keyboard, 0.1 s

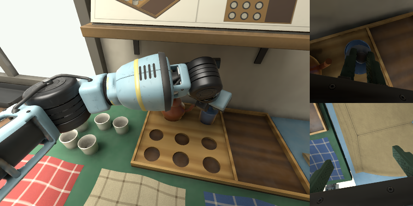R 522 180 49, 0 100 0, 98 0 -20, 110. L 196 319 371, 43 77 47, 74 0 -68, 19. Base. Head 12 40. Camera 1205, 0 64 76, 100 0 0

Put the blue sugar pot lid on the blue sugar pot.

L> d2 w3 x2
